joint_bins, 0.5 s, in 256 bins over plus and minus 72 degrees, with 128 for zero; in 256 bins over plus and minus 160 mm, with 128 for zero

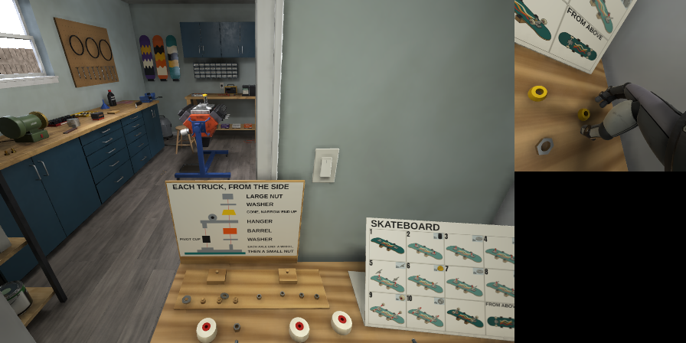R joints 97 87 53 54 -81 -30 15, 392 -681 44, 1 0 -100, 71 -71 0, 47, tips 13 9 105, 20 69 106, 5 68 105, -8 34 55. Torso joints 790. Base. Head 0 25. Camera 142 -3 676, 90 0 -43, 0 -100 0

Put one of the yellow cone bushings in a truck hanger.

121 122 126 121 142 133 121 71 129 143 125 127 120 126 128 120 126 128 128 127 128 128 128 128 128 128
